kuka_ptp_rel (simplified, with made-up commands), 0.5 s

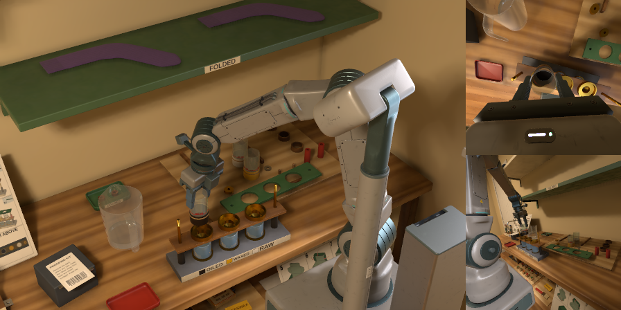R joints -24 7 17 116 -10 47 31, 406 269 205, 20 5 -98, 28 -96 0, 49. Torso joints 517. Base. Camera -764 872 1328, 68 -41 -60, -53 -85 -1

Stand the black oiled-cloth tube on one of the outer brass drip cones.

PTP_REL {A1 -1.10, A2 1.11, A3 0.50, A4 -0.80, A5 -0.94, A6 -0.01, A7 2.12}
GRIP(45.1)
